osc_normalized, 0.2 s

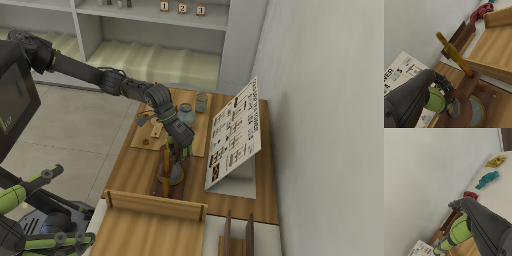R 442 -417 1306, 70 65 -29, 57 -75 -33, 96, tips 15 -12 123, 21 106 124, 4 106 125, -13 107 122, -28 104 102. L 584 26 935, -1 0 -100, -84 54 0, 14, tips 15 -30 124, 24 -60 125, 7 -59 125, -10 -43 56, -22 -42 51. Base. Camera 607 -656 1699, 2 73 -68, 100 4 7

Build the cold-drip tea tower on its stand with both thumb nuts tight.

[0.000, 0.000, 0.000, 0.000, 0.000, 0.000, -1.00, 0.000, 0.000, 0.000, 0.000, 0.000, 0.000, 0.000, 0.000, 0.000, 0.000, 0.000, 0.000, 0.000, 0.000, 0.000, 0.000, 0.000, 0.000, 0.000, 0.000, 0.000, 0.57, -0.002, 0.026, 0.001, 0.001, -0.035, 0.001, 0.001, -0.034, 0.001, 0.000, 0.000, 0.000, 0.000, 0.000, 0.000, 0.000, 0.000, 0.000]
